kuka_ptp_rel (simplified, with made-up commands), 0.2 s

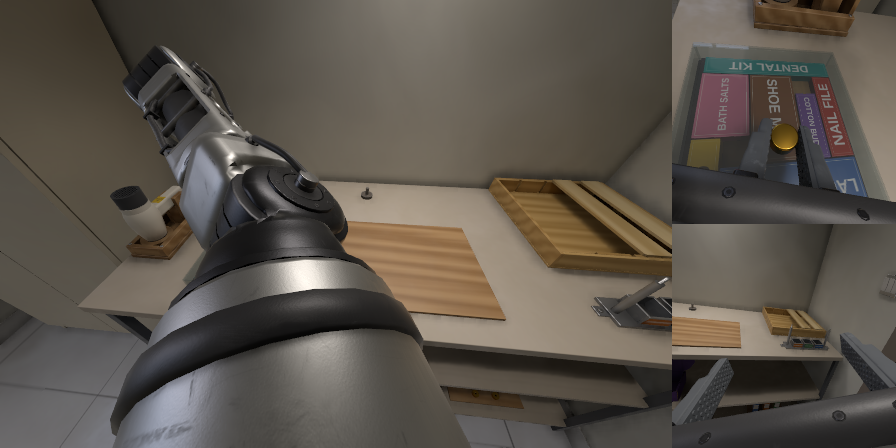R joints -4 27 62 136 -61 90 -51, 283 -287 330, 60 80 -7, 74 -52 43, 110. L joints 59 120 -117 136 49 -95 -5, -27 510 64, -64 46 -61, 58 81 0, 25. Torso joints 376. Base. Head 75 41. Camera 62 82 477, 19 73 -66, 97 -26 0

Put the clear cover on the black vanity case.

L: PTP_REL {A1 -0.03, A2 -1.04, A3 -0.92, A4 -0.55, A5 -0.26, A6 0.52, A7 0.94}
L: GRIP(18.1)
